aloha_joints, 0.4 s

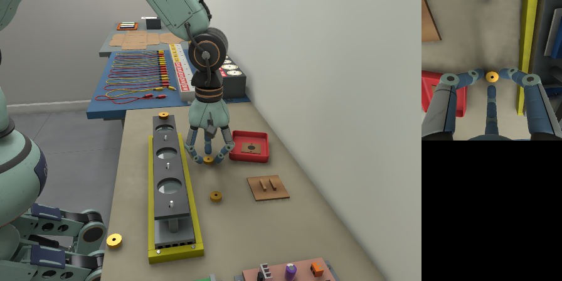R joints 29 30 103 8 38 -160, 411 -245 25, 0 -1 -100, -58 82 -1, 33, tips 0 -25 146, 21 12 146, -21 12 146. Torso joints 197. Base. Camera 142 -744 414, 41 75 -52, 88 -47 1
[0.507, 0.530, 1.794, 0.138, 0.655, -2.794, 0.23, 0.000, -0.025, 0.146, 0.021, 0.012, 0.146, -0.021, 0.012, 0.146, 0.197, 0.000, 0.000, 0.000]

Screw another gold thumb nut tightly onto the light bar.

[0.505, 0.548, 1.796, 0.141, 0.635, -2.797, 0.23, 0.000, -0.025, 0.146, 0.021, 0.013, 0.147, -0.021, 0.012, 0.147, 0.197, 0.000, 0.000, 0.000]
